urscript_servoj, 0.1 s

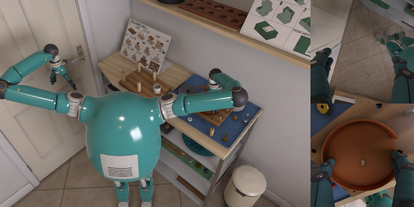R joints 84 122 -93 121 -78 69 -8, 271 -501 80, -1 0 -100, -93 -37 1, 126, tips 0 -71 147, 12 72 147, -12 74 147. L joints 80 121 -49 131 -57 94 -74, 252 377 239, 0 -1 -100, -35 -94 1, 126, tips 0 75 145, 12 -74 147, -12 -74 147. Torso joints 480. Base. Camera -797 -186 1198, 69 2 -73, 2 -100 0
servoj([1.4661, 2.1247, -1.6151, 2.1131, -1.3695, 1.2129, -0.1333]) # right
rq_move(0) # right
set_thumb([0.000, -0.071, 0.147]) # right
set_index([0.012, 0.072, 0.147]) # right
set_middle([-0.012, 0.074, 0.147]) # right
servoj([1.3922, 2.1141, -0.8590, 2.2935, -0.9929, 1.6356, -1.2969]) # left
rq_move(0) # left
set_thumb([0.000, 0.075, 0.145]) # left
set_index([0.012, -0.074, 0.147]) # left
set_middle([-0.012, -0.074, 0.147]) # left
set_torso([0.480])
set_base([0.000, 0.000, 0.0000])

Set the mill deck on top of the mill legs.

servoj([1.4742, 2.1290, -1.5954, 2.1176, -1.3604, 1.2408, -0.1270]) # right
set_thumb([0.000, -0.100, 0.131]) # right
set_index([0.012, 0.093, 0.136]) # right
set_middle([-0.012, 0.094, 0.136]) # right
servoj([1.3910, 2.1156, -0.8615, 2.2932, -0.9937, 1.6338, -1.2998]) # left
set_base([0.000, 0.000, 0.0001])
